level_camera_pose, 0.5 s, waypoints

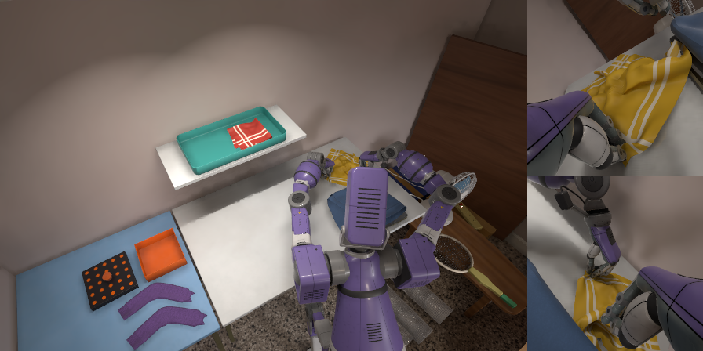R 466 1214 1126, -2 100 0, -74 -1 67, 0, tips 14 49 118, 26 49 125, 4 50 125, -13 51 122. L 298 1313 1186, 0 100 1, -71 1 -71, 0, tips 16 -39 125, 22 -52 126, 9 -51 126, -13 -47 122. Base. Camera 1329, -3 74 67, 100 3 0
R617804532498600500426499567000t500500500i500500500m500500500r500500500 L575828546500600501429501429000t500500500i500500500m500500500r500500500 B500500500

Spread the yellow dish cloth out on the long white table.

Rt495497501i500501500m500499500 L574829546500600500429500429000t504460477i495526487m496513493r500499500
